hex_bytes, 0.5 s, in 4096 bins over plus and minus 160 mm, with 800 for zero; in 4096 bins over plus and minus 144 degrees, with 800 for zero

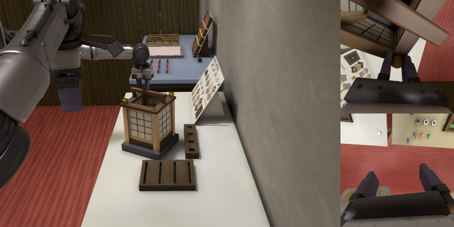R -208 264 613, 0 100 0, 24 0 -97, 94. L -139 587 1442, 0 100 1, -98 0 22, 25. Base. Camera 854, -1 45 89, 100 2 0

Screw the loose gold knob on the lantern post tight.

8008008008008008000008047FD83D805801B88D89800800800
